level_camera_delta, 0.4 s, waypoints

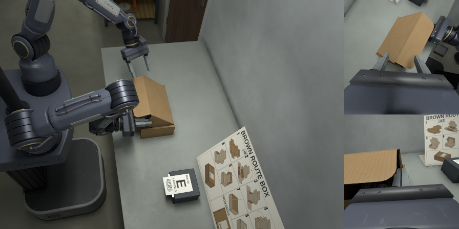R 18 1047 629, 97 16 21, 21 1 -98, 2. L -30 937 827, 33 83 -45, -81 0 -59, 70. Base. Camera 1177, 10 84 54, 99 -12 0

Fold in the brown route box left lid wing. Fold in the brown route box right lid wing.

R500500500501500500498 L528519450513545534500 B500500500
